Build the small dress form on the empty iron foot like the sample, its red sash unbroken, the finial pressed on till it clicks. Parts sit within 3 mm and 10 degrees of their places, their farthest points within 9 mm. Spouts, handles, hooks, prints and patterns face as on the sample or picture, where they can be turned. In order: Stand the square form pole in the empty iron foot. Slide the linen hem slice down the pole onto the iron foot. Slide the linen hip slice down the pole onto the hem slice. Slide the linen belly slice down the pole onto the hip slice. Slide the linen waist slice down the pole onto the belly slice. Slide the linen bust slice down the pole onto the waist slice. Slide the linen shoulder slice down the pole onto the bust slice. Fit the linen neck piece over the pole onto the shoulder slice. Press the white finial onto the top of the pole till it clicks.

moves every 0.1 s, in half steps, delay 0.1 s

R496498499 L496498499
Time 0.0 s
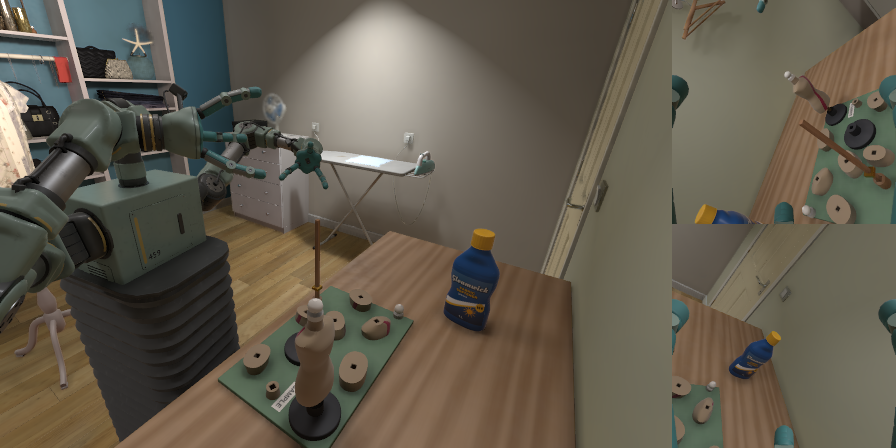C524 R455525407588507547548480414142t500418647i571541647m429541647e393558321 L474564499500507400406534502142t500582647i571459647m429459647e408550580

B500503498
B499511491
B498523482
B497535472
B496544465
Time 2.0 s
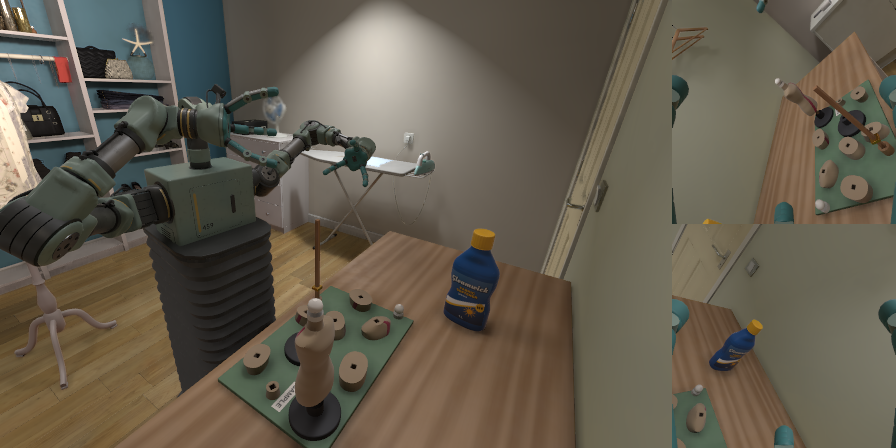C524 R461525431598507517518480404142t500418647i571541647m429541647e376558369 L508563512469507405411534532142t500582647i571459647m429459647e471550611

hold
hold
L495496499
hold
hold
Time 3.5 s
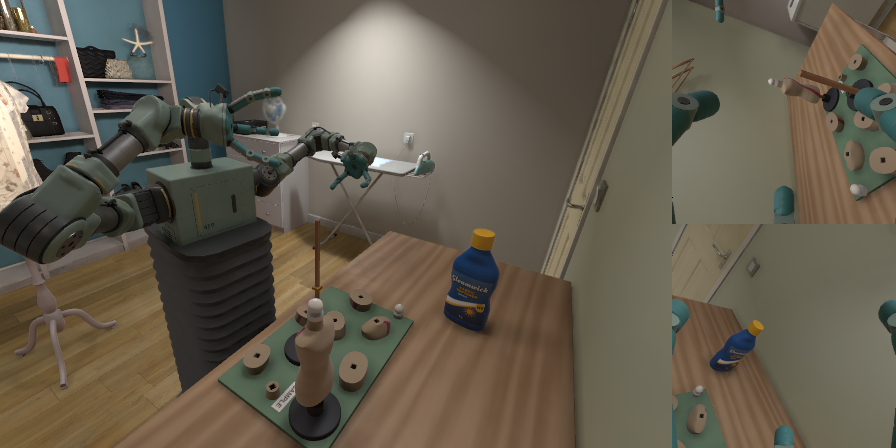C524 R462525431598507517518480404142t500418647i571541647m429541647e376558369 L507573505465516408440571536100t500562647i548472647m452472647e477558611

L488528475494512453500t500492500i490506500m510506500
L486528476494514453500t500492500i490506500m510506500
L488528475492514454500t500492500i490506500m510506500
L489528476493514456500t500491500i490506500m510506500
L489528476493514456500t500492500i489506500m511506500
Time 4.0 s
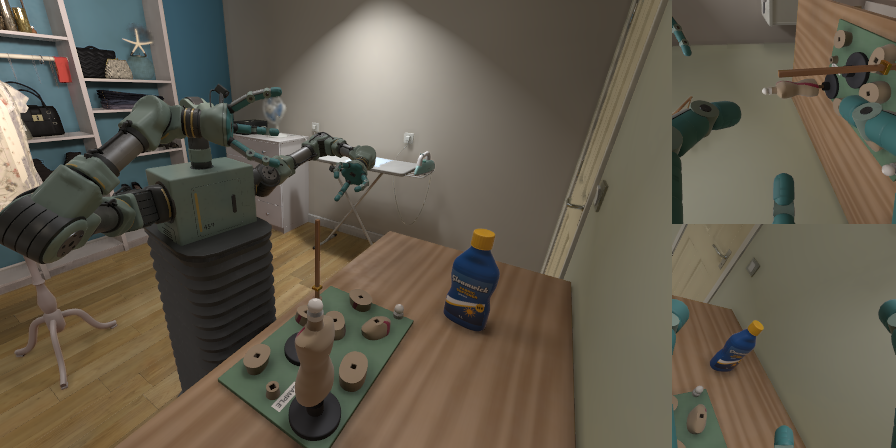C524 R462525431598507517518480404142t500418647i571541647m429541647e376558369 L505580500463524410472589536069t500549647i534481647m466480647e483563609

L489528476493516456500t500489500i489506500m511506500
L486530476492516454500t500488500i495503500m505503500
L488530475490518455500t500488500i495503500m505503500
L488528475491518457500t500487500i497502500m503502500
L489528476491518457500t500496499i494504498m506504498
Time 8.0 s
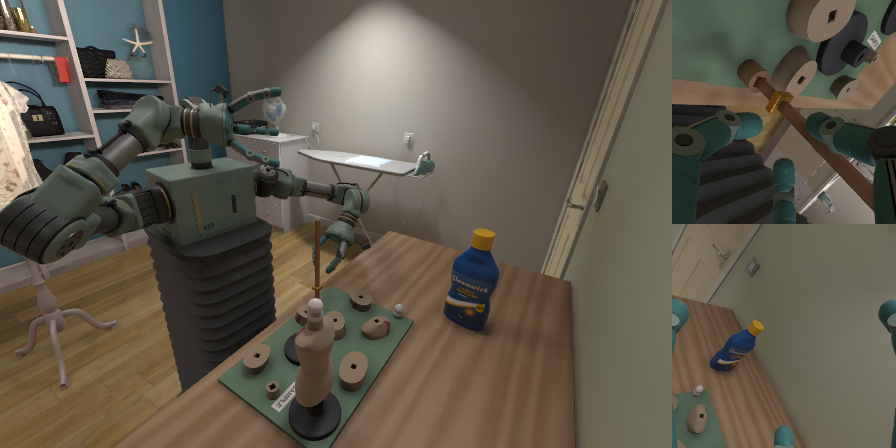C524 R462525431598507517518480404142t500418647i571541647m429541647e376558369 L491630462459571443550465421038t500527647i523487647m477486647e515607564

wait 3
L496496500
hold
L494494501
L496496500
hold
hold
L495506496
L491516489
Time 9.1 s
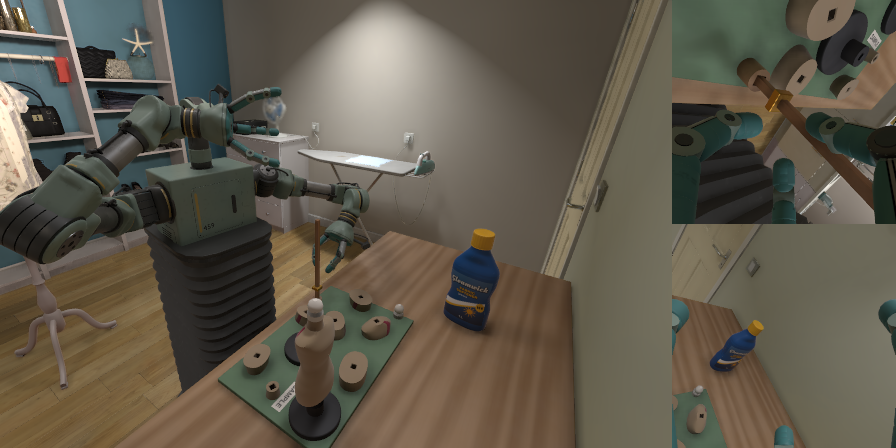C524 R462525431598507517518480404142t500418647i571541647m429541647e376558369 L491630462459571443550465421038t500527647i523487647m477486647e515607564

L485530478
L481540472498502501500
L479540471
L482534476
L486522483
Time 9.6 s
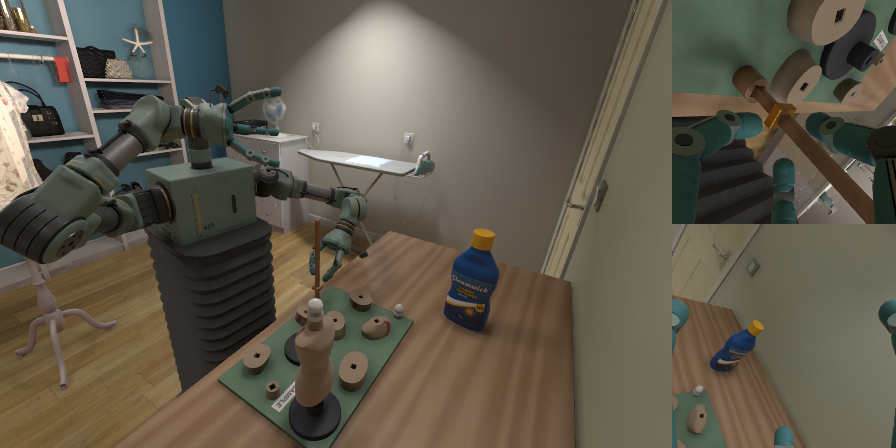C524 R462525431598507517518480404142t500418647i571541647m429541647e376558369 L488637457458570443549465420038t500527647i523487647m477486647e515612559

L489514488
hold
hold
hold
Lt500490500m507504500
Lt500491501m506503501
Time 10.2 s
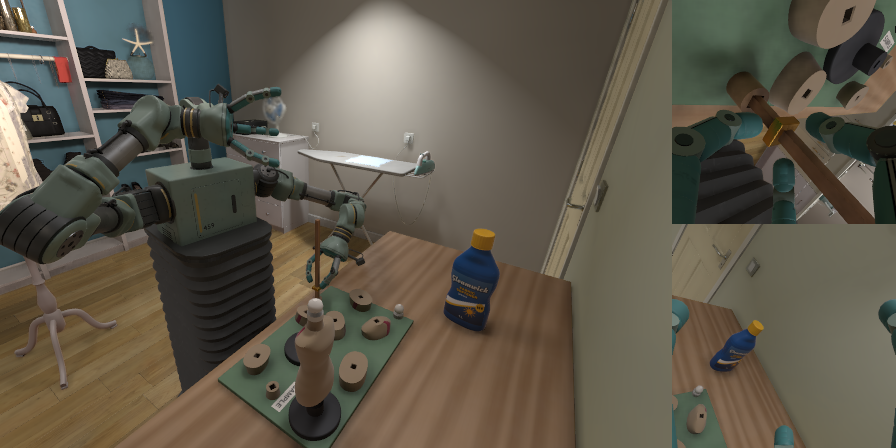C524 R462525431598507517518480404142t500418647i571541647m429541647e376558369 L486640455458570443549464420038t500527647i523487647m477486647e515614558

Lt500490500m506503501
Lt500493499m506504500
Lt500495499m507505499
Lm508505499
Lm508505498
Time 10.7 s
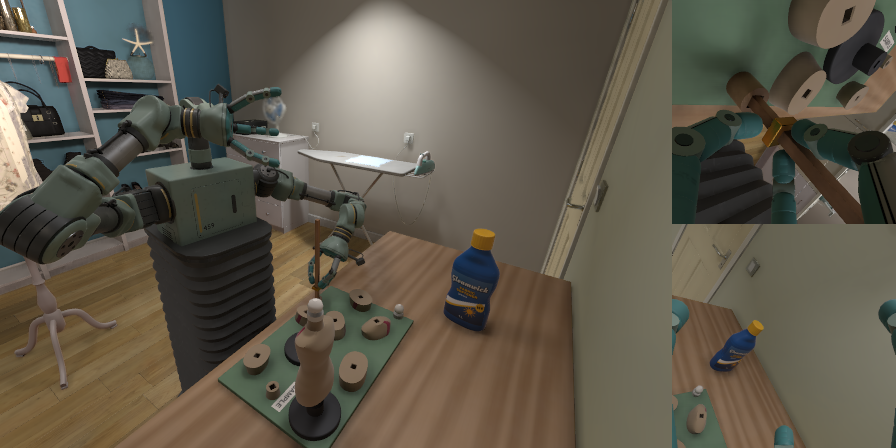C524 R462525431598507517518480404142t500418647i571541647m429541647e376558369 L486640455458570443549464421021t500514647i523487647m487493647e515613558

Lm509505497
Lt500498500m510505496
Lm509505496
Lt500496499
Lt500494498
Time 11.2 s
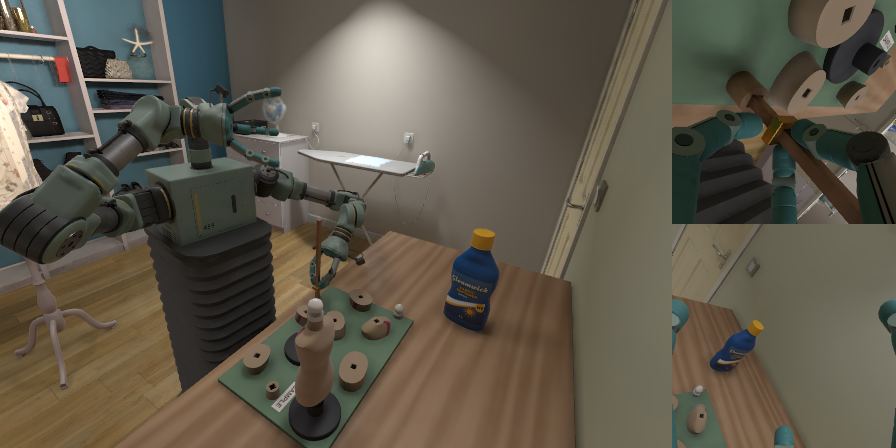C524 R462525431598507517518480404142t500418647i571541647m429541647e376558369 L486640455458570443549464421019t500515648i523487647m490494647e515613558

Lt500493497
L498498501
L498488501
L498476501
L498454501
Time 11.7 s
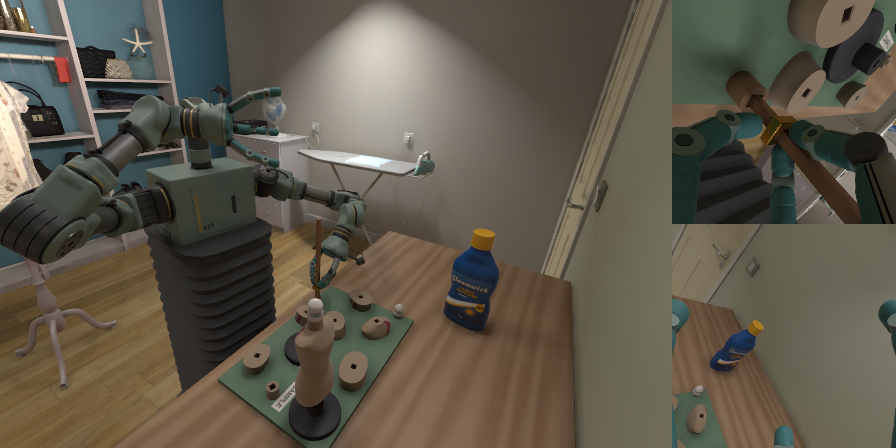C524 R462525431598507517518480404142t500418647i571541647m429541647e376558369 L486639455458570443549465420018t500513647i523487647m491493647e515613557

L496436498
L493418488
L489406474500498500500
L487404450
L485410426502496499500
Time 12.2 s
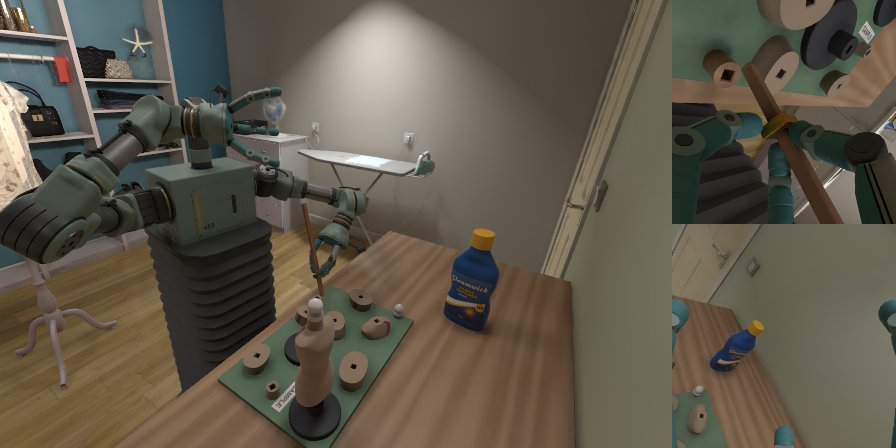C524 R462525431598507517518480404142t500418647i571541647m429541647e376558369 L486624452458570442550465421018t500513647i523487647m493491647e519606550

L485430402
L488452387501496497500
L491480376
L491502376499496498500
L488530382499496498500
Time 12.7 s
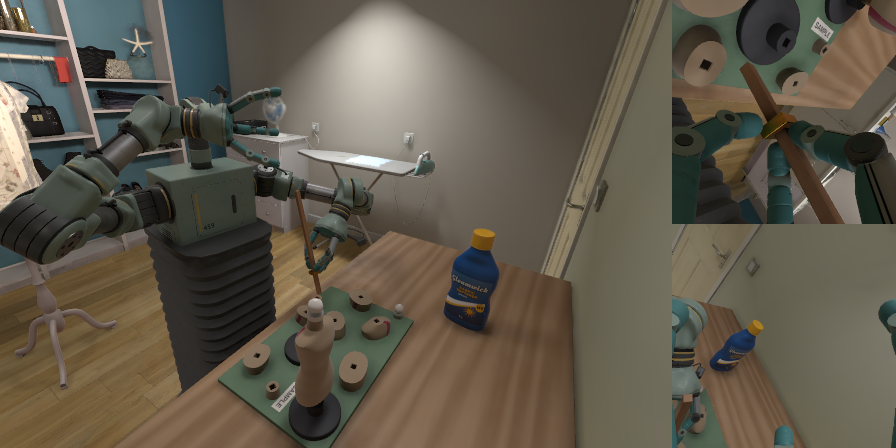C524 R462525431598507517518480404142t500418647i571541647m429541647e376557369 L484613430460571442551465421018t500513647i523487647m493491647e520601523

L484550396
L483556418499496498500
L485548442
L492528470
hold
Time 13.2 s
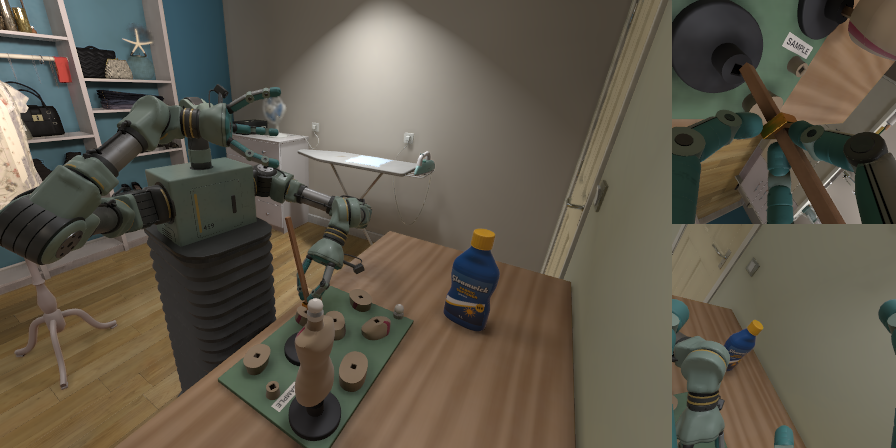C524 R462525431598507517518480404142t500418647i571541647m429541647e376557369 L481623409462572441552464423018t500513647i523487647m493491647e516606509

L498500501
hold
hold
hold
hold
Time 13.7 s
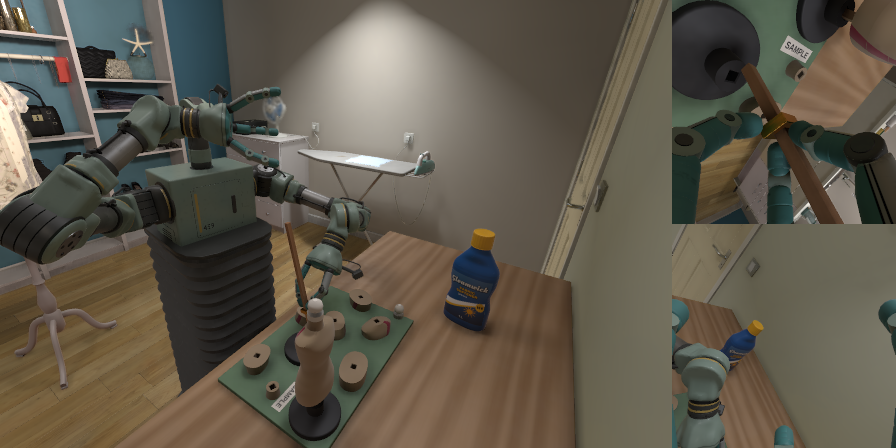C524 R462525431598507517518480404142t500418647i571541647m429541647e376557369 L481624409462571441553464423018t500513647i523487647m493491647e515606509

L499496503
L500496504
hold
hold
hold
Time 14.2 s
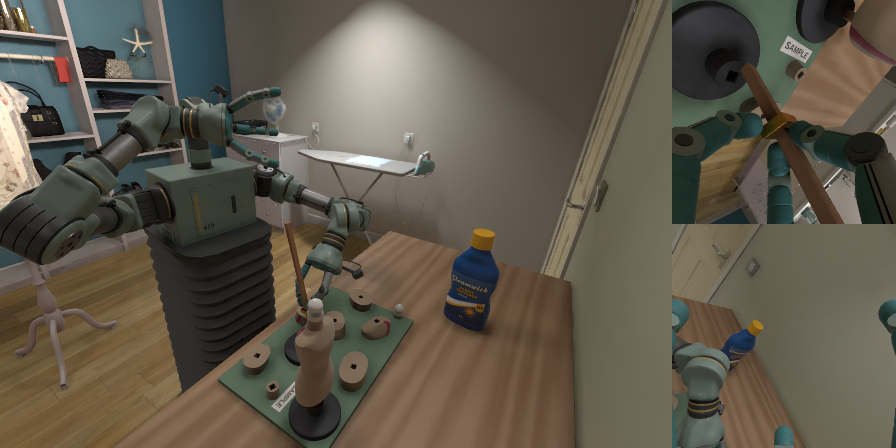C524 R462525431598507517518480404142t500418647i571541647m429541647e376557369 L481624409462571441553464423018t500513647i523487647m493491647e516606509

L498498501502496503500
L498500501504492507500
L498502501508486514500
L498504501509482520500
L498504501512478525500
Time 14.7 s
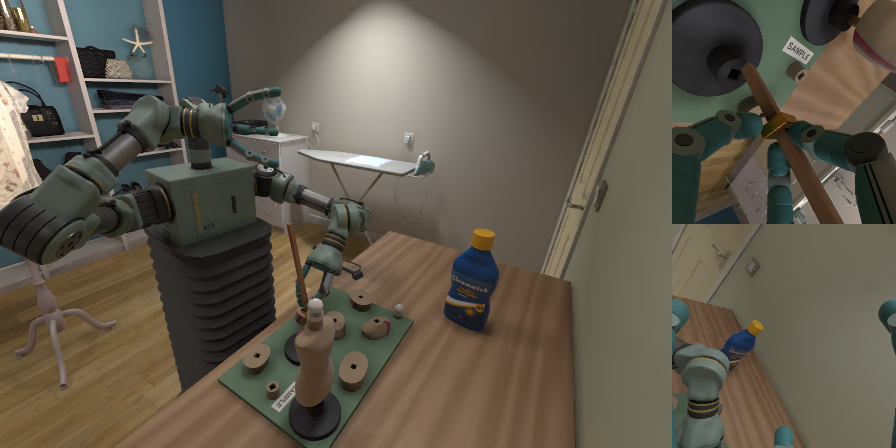C524 R462525431598507517518480404142t500418647i571541647m429541647e376557369 L481624409461571441560471425018t500513647i523487647m493491647e515607509

L497504502512478525500
L497504502512480521500
L497502502509486516500
hold
hold
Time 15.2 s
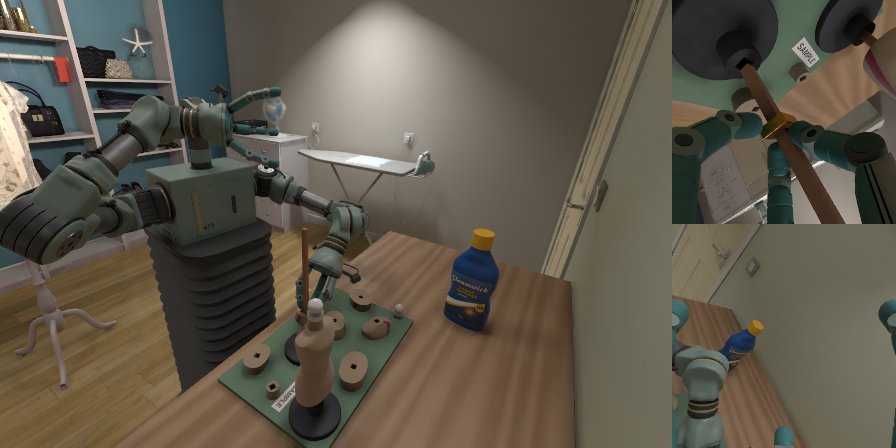C524 R462525431598507517518480404142t500418647i571541647m429541647e376557369 L481626409458570442573487432018t500513647i523487647m493491647e514610509

hold
L497500502499500498500
L497502502
L497506502
L498506504499500498500
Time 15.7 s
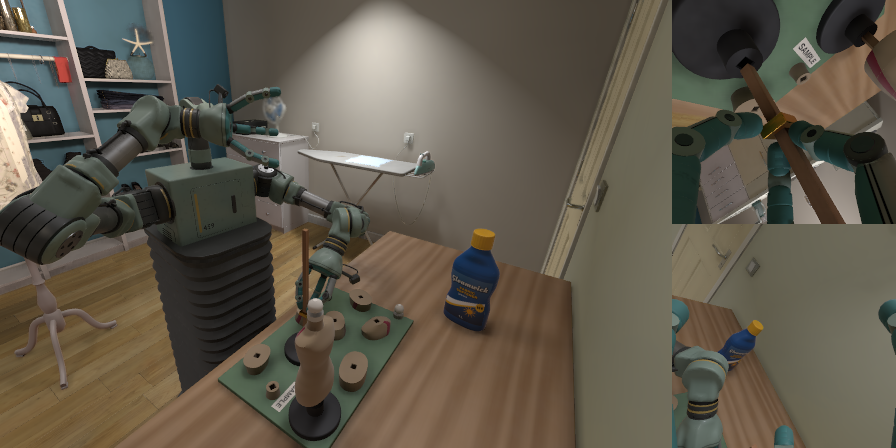C524 R462525431598507517518480404142t500418647i571541647m429541647e376557369 L480626409459570441573486433018t500513647i523487647m493491647e514610509

L499508503
L499506503
L499506503
L498504504
L498504504
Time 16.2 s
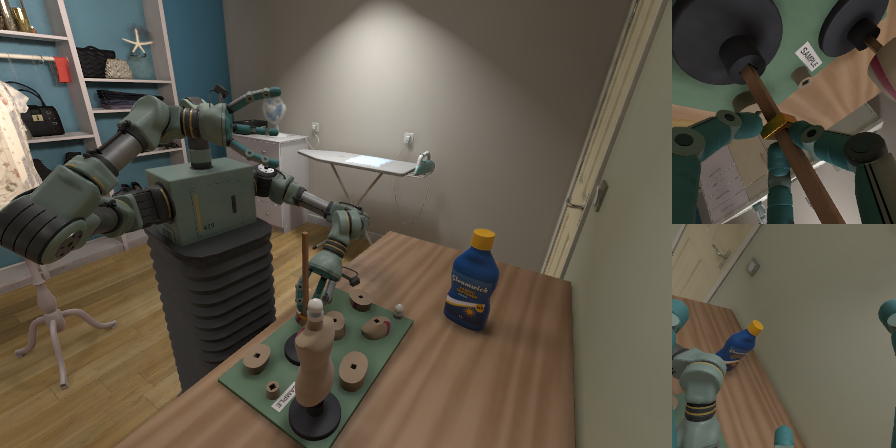C524 R462525431598507517518480404142t500418647i571541647m429541647e376557369 L481628409459570441572485433018t500513647i523487647m493491647e514611509

hold
L498500501
hold
hold
L498502501
L498506501
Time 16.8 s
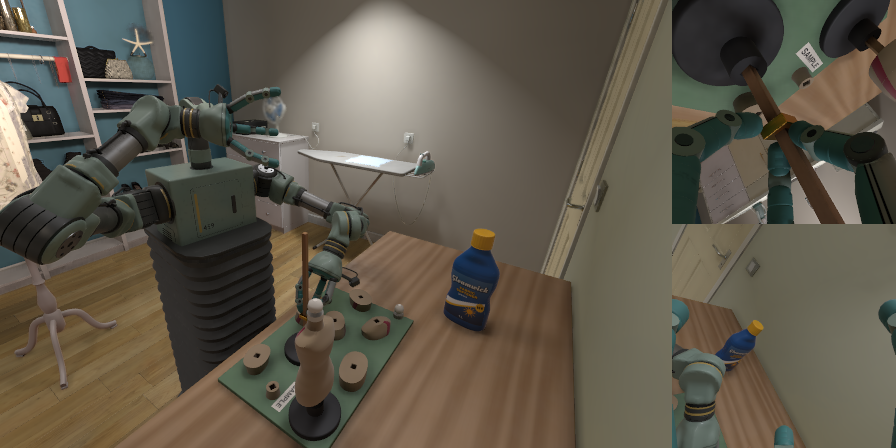C524 R462525431598507517518480404142t500418647i571541647m429541647e376558369 L481628409459570441572485433018t500513647i523487647m493492647e514611509

L498512501
L498518501503500501500
L498522501
L498526501
L498528501503502501500
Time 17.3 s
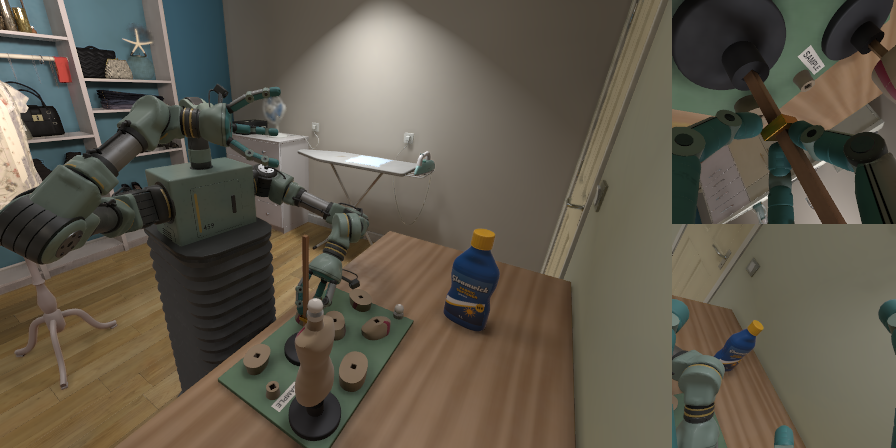C524 R462525431598507517518480404142t500418647i571541647m429541647e376558369 L481631409459570441572486433018t500513647i523487647m493492647e514613509

L498528501
L498526501
L497526502
L497522502
L498518504
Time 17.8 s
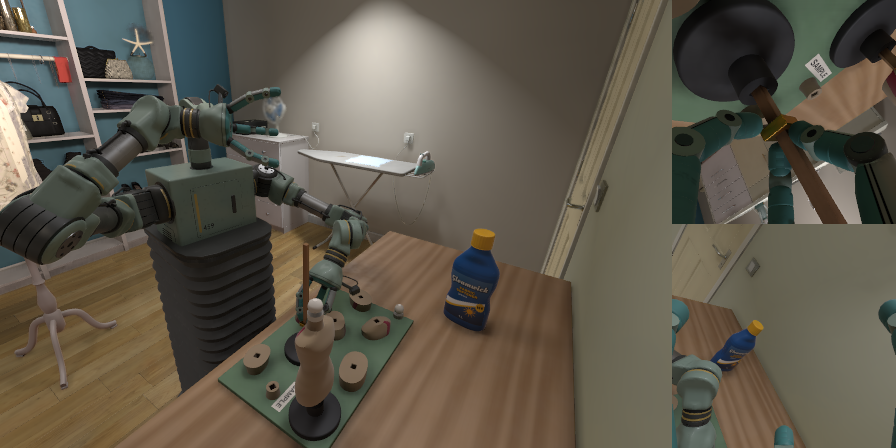C524 R462525431598507517518480404142t500418647i571541647m429541647e376558369 L481635408458570442572486432018t500513647i523487647m492492647e513615510

L498508504t500501500
L499498503
L498496501t500501500
hold
L498498501t500497499
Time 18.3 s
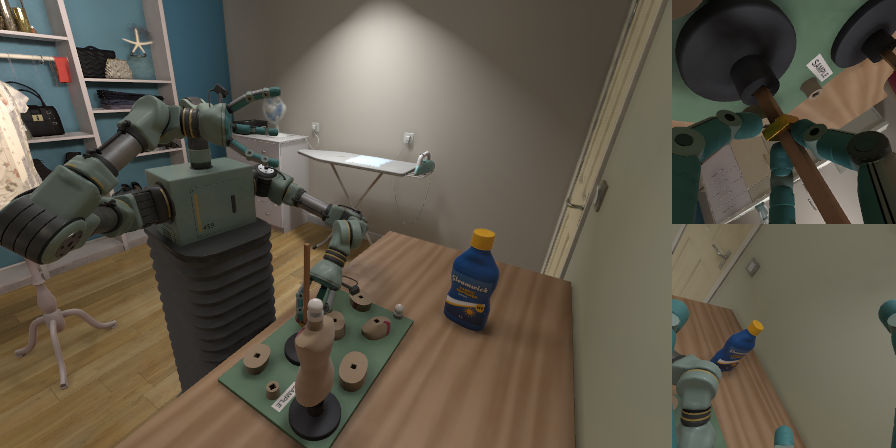C524 R462525431598507517518480404142t500418647i571541647m429541647e376558369 L481635409458570442572487432019t500515647i523487647m492493647e513614509

Lt500495499
hold
Lt500510500m494497500
Lt500507498
Lt500507498
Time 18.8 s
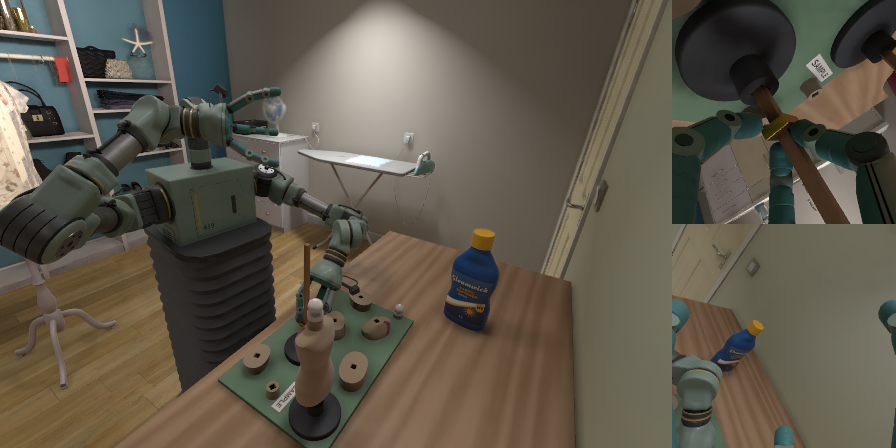C524 R462525431598507517518480404142t500418647i571541647m429541647e376557369 L481635409458570443572487432022t500518647i523487647m491492646e513614509

Lt500509498m494497499
Lt500513500m494498499
Lt500511501m493497500
Lm492497501
hold
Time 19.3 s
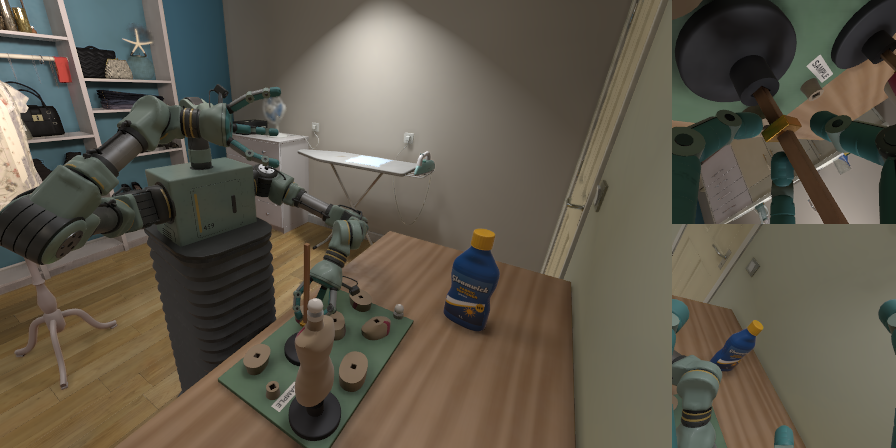C524 R462525431598507517518480404142t500418647i571541647m429541647e376557369 L481635409458570443572487432039t500534646i523487647m481488646e513614509

hold
hold
L506490515t500505500i510494500m488494500
L518482527t500513500i518490500m481490500
L533470546498502497500t500521500i524486500m476486500
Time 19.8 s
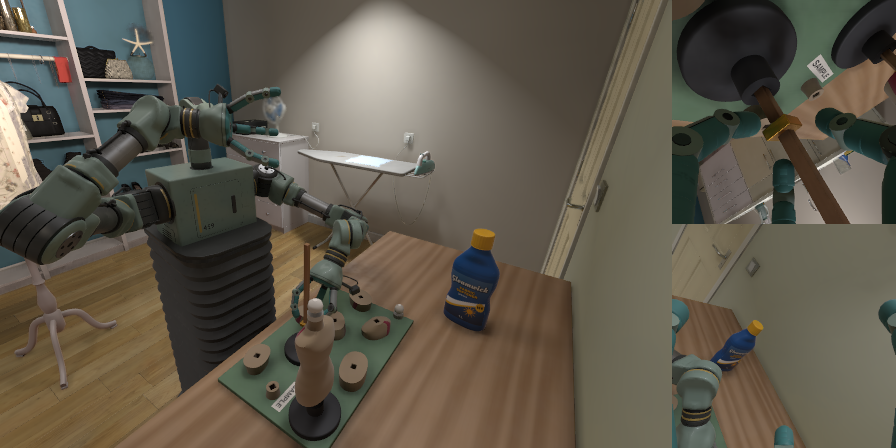C524 R462525431598507517518480404142t500418647i571541647m429541647e376557369 L482634410458571443572487432056t500539646i530482647m470483647e514614511

L546466552493506492500t500525500i525486500m475485500
L548468544487514485500t500521500i520489500m480488500
L546476524480522477500
L537486504477526472500
L532492491475528468500
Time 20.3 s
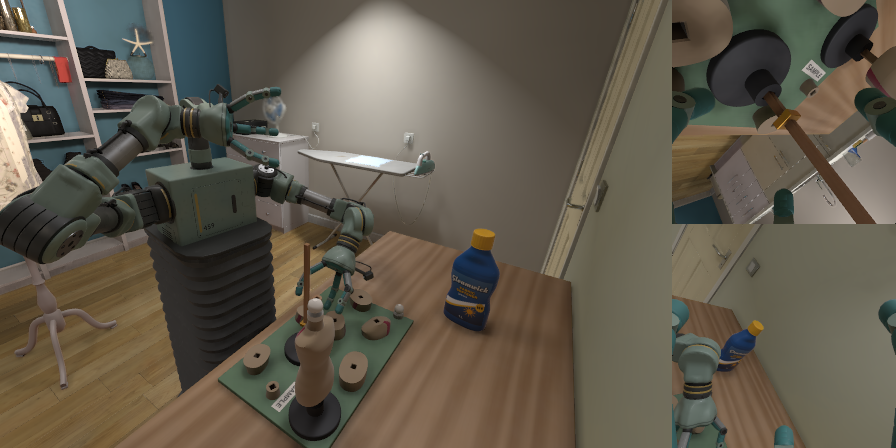C524 R462525431598507517518480404142t500418647i571541647m429541647e376557369 L492628417461569440562471427115t500566647i557468647m443467647e517610520

L528496484475526468500
L527498482475526468500
L528500481477526467500
L528504481476526466500
L532508479477526465500
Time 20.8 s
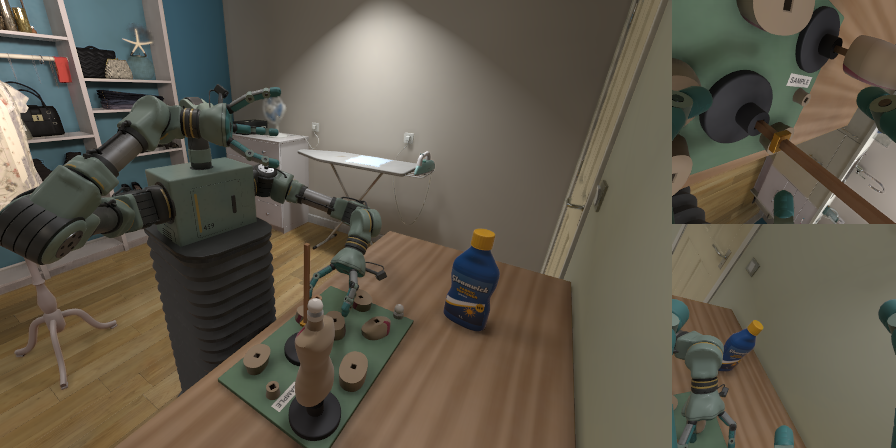C524 R462525431598507517518480404142t500418647i571541647m429541647e376557369 L498628413464567435536445424116t500566647i557467647m443467647e517609519

L533514477477524465500
L530518471478524466500
L526520464477524465500
L518520459479524464500
L511518455479524464500
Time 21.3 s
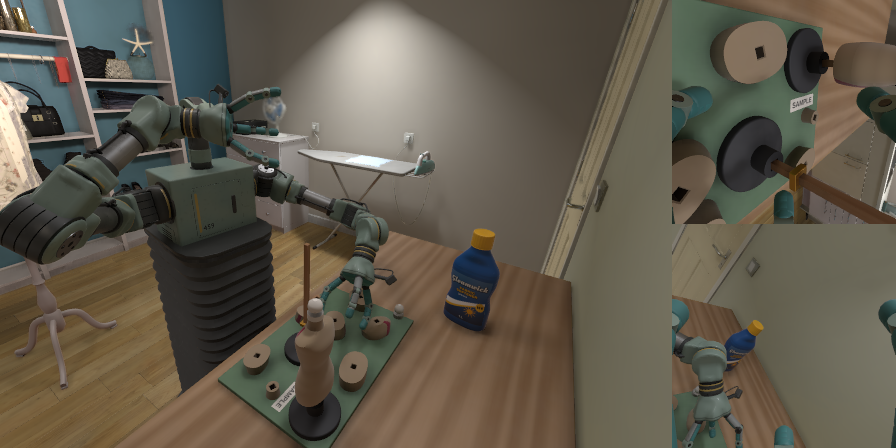C524 R462525431598507517518480404142t500418647i571541647m429541647e376557369 L505633405469564429502426432116t500566647i557467647m443467647e516610516

L503518450481522463500
L496516445481522463500
L491516441480522461500
L489514442481522463500
L490514450484518468500
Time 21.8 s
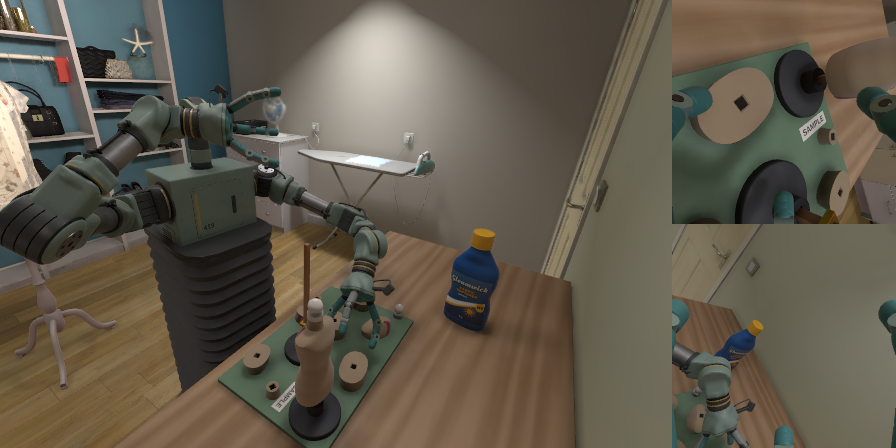C524 R462525431598507517518480404142t500418647i571541647m429541647e376557369 L505637392475561425470421446116t500566647i557467647m443467647e513612507

L492510463490512475500
L495504480494506485500
hold
L498498501
hold
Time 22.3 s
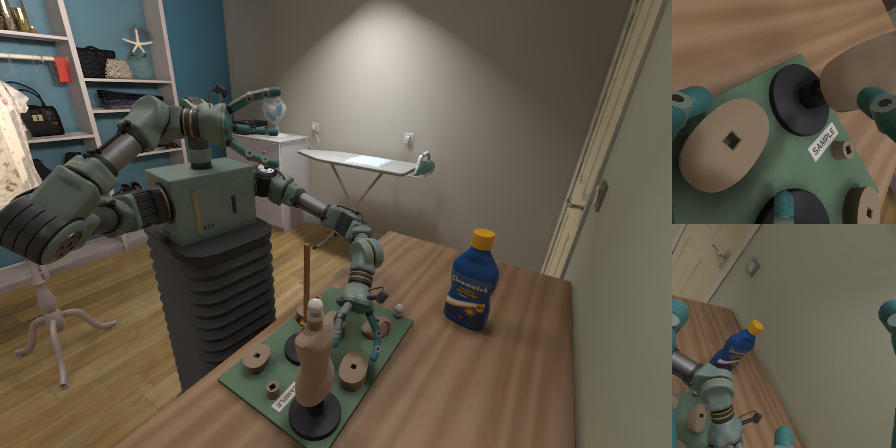C524 R462525431598507517518480404142t500418647i571541647m429541647e376557369 L504638388477560424461423450116t500566647i557467647m443467647e511612503

hold
Lt500501500i501499499m507504500
Lm514508501
Li501499500
Lm513508500
Lm513508499
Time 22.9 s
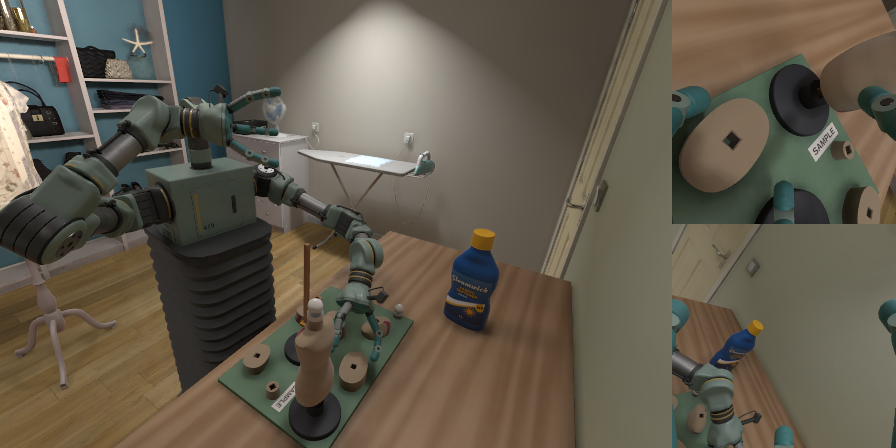C524 R462525431598507517518480404142t500418647i571541647m429541647e376557369 L504639388477560424461422450107t500567647i558466647m456474648e511612503

Lm512507499
Lm511506499
Lm508505500
hold
Lm503502500
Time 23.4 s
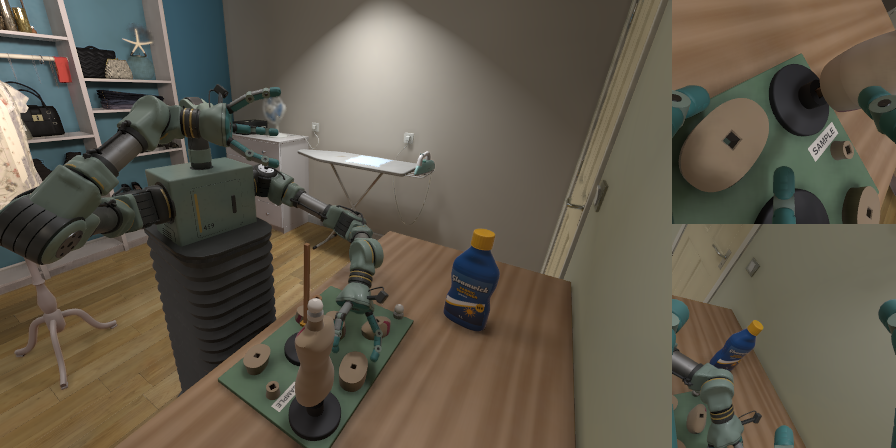C524 R462525431598507517518480404142t500418647i571541647m429541647e376557369 L504638388477560424461422450096t500567647i558466647m471483647e511612503

hold
Lt500501500
hold
L498500504t500502500
L497512502500502500500
L497530502
L497548502
L498556504
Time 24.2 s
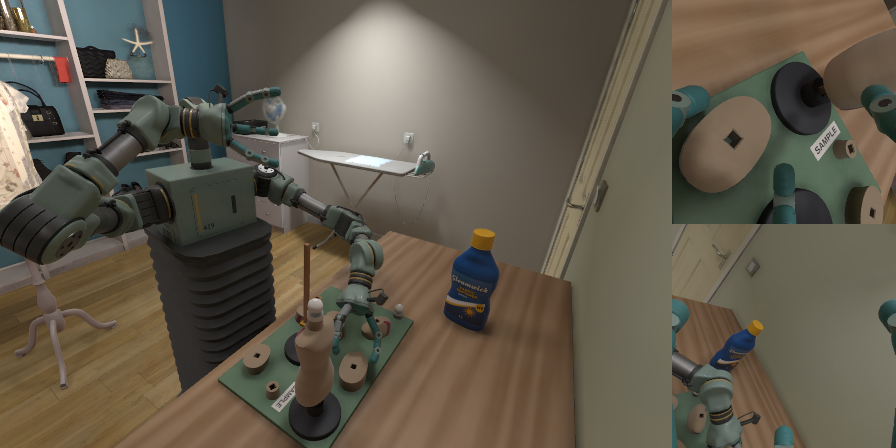C524 R462525431598507517518480404142t500418647i571541647m429541647e376557369 L504643388476561424461422451097t500569647i558466647m472484647e510615503

L498550504
L498534504
hold
hold
L498498501
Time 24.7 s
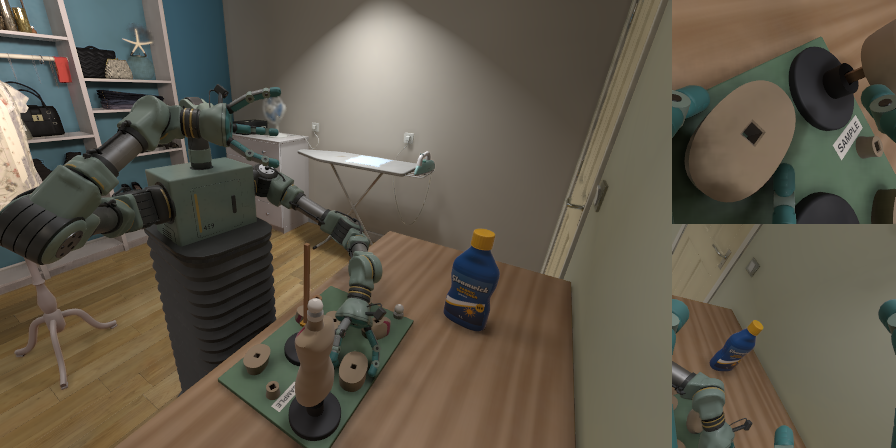C524 R462525431598507517518480404142t500418647i571541647m429541647e376557369 L504650388476560424461422451097t500569647i558466647m472484647e509619503

hold
hold
Li494503500m505503500
Lm504502501
Lm504502501
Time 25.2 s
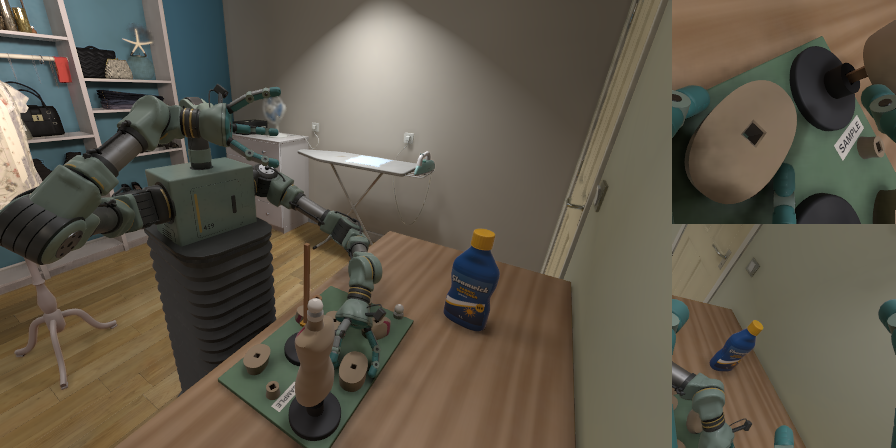C524 R462525431598507517518480404142t500418647i571541647m429541647e376557369 L504651388476561424461422451092t500569647i555468647m475485647e509619503

Li496503500m504502501
Li497502500m504502501
Lm504502501
Li497502500m504502501
Li496502500m504502501
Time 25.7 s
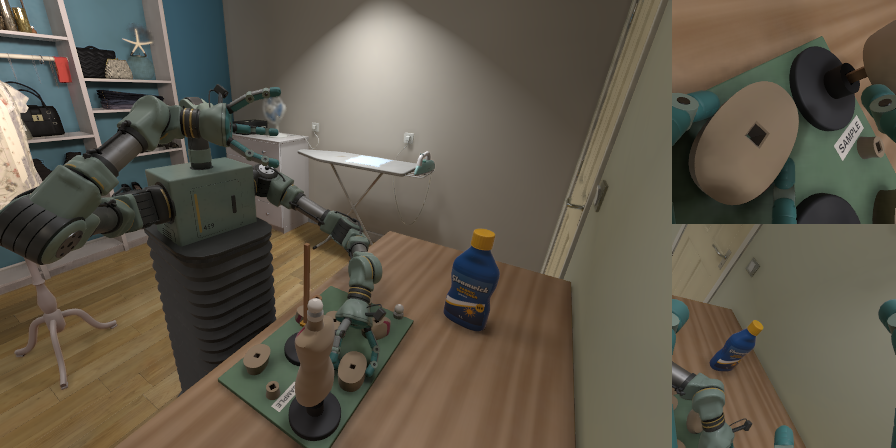C524 R462525431598507517518480404142t500418647i571541647m429541647e376557369 L504651388476560424461422451087t500569647i552470647m478487649e509619503

Li495502499m505502500
Li494502500m506502500
Li494502500m507501499
Li493502500
hold
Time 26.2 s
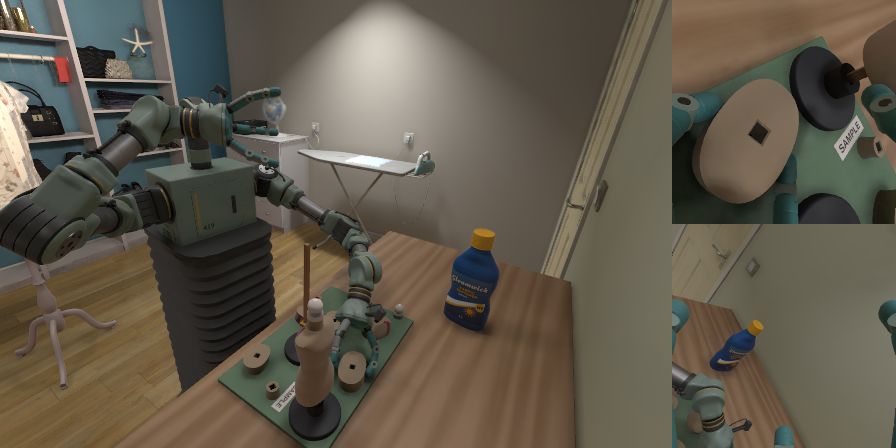C524 R462525431598507517518480404142t500418647i571541647m429541647e376557369 L504651388476560424461422451085t500569647i551471646m479490651e509619503

L498494504
L498482504
L498464504
L501436506
L503410512500502500500
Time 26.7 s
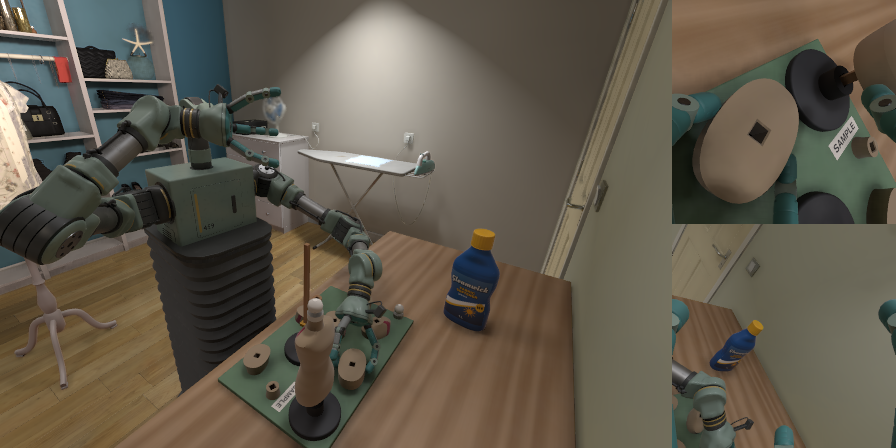C524 R462525431598507517518480404142t500418647i571541647m429541647e376557369 L504646388476561424461422451085t500569647i551471646m479490651e510616503

L505392525498506501500
L508384537499510503500
L510380545499512503500e523442517
L510378545499514503500
L500376537499514503500
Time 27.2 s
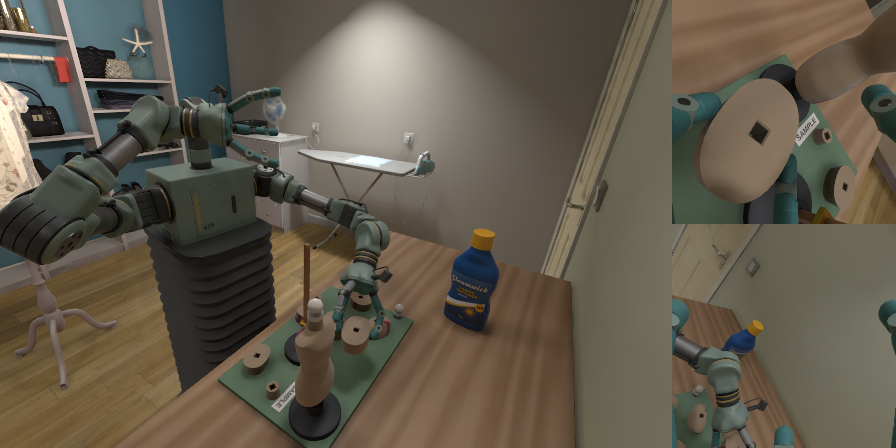C524 R462524431598507517518480404142t500418647i571541647m429541647e376557369 L506622395471560425458422454085t500569647i551471646m479490651e515604507

L490376527501514502500
L476374511501514502500
L468376500501514502500
L458378487499512503500
L452382481499512503500
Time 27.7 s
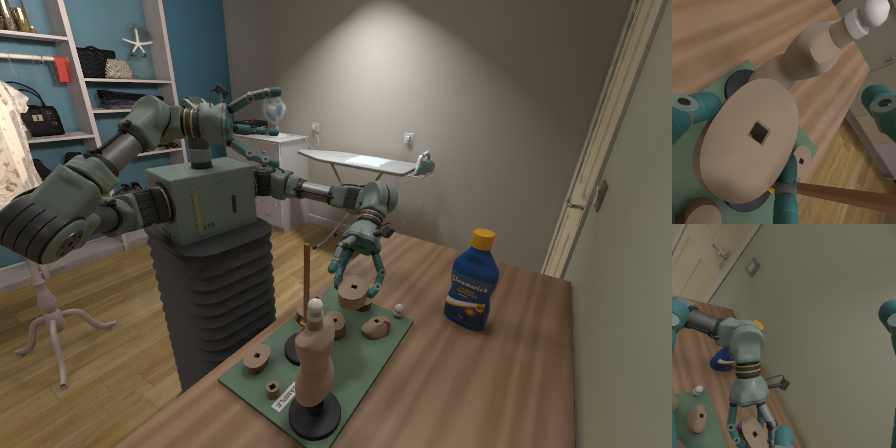C524 R462525431598507517518480404142t500418647i571541647m429541647e376557369 L500593397462559429455421458085t500569647i551471646m479490651e517587504

L447386475499512503500
L439390475501512502500
L429398476501514502500
L420412481501514502500
L422440489499514503500
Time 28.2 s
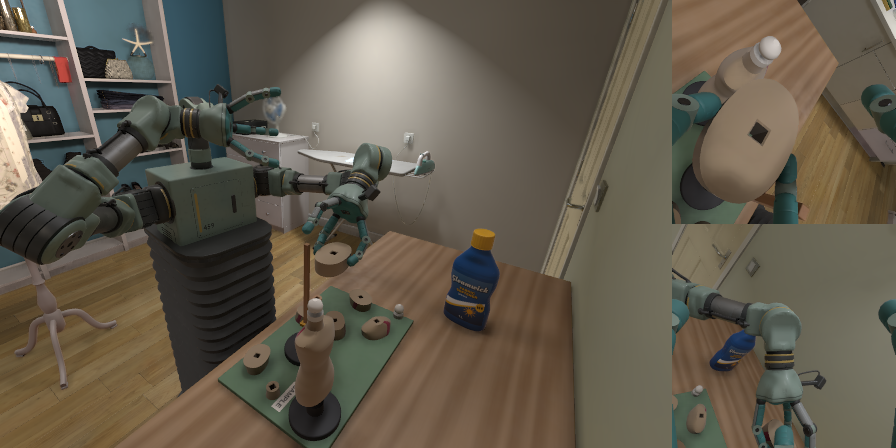C524 R462525431598507517518480404142t500418647i571541647m429541647e376557369 L488573392454559434452421462085t500569647i551471646m479490651e511571493

L435466499498510501500
L459486505498506501500
L480494505
hold
hold
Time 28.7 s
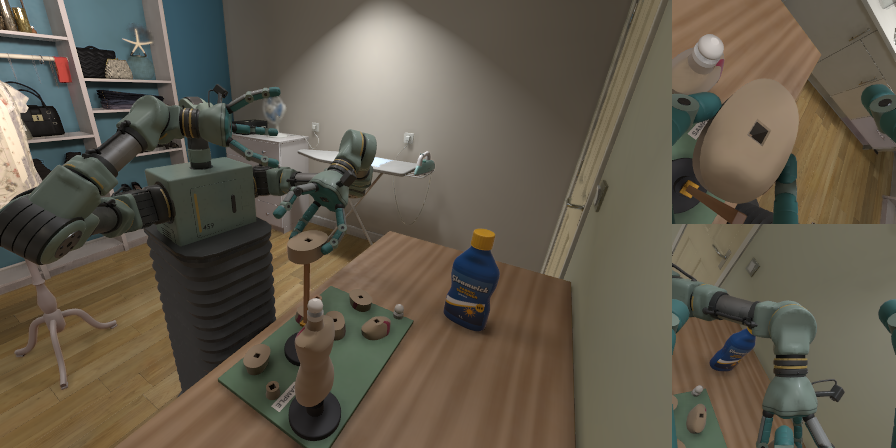C524 R462525431598507517518480404142t500418647i571541647m429541647e376557369 L479569391451559435451420465085t500569647i551471646m479490651e509569490

hold
L498498513
L496498525500502500500
L495500544
L494502561
L493504571499502498500
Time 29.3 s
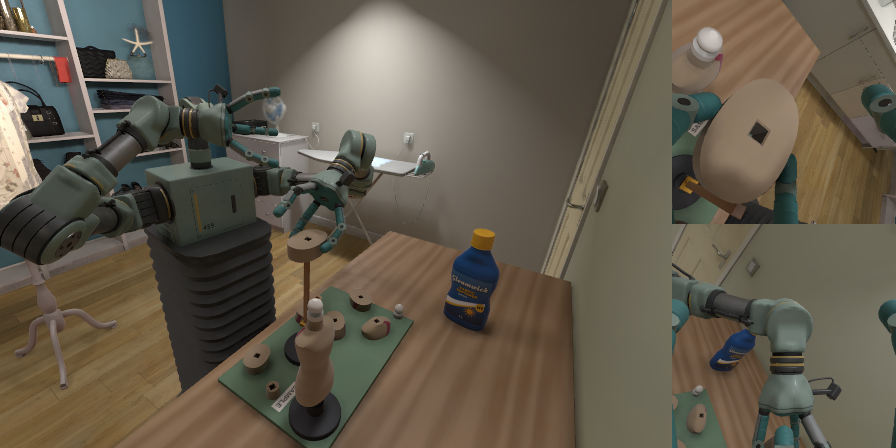C524 R461525431598507517518480404142t500418647i571541647m429541647e376557369 L479569395451559436451420465085t500569647i551471646m479490651e512571495

L494506573
L493504560
L494502542
L495504524
L497508511
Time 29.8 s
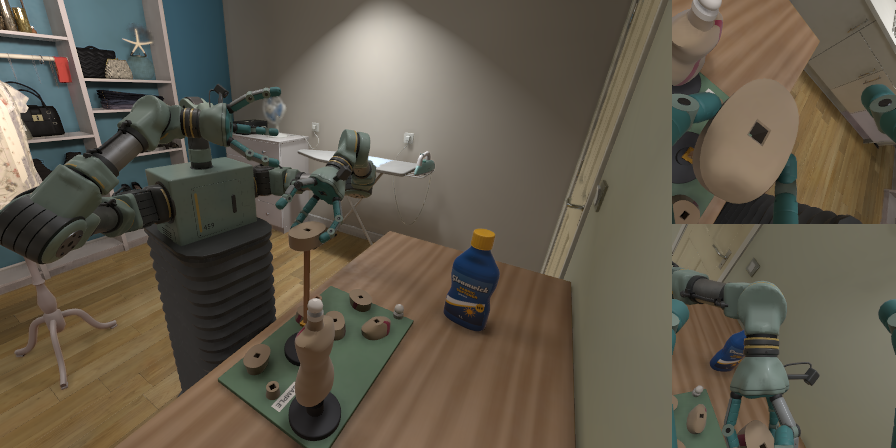C524 R462525431598507517518480404142t500418647i571541647m429541647e376557369 L478570408451559436450420466085t500569647i551471646m479490651e516574504

L498512504
L498512501e500514496
L498514504e500518496
L498514504
L498510504
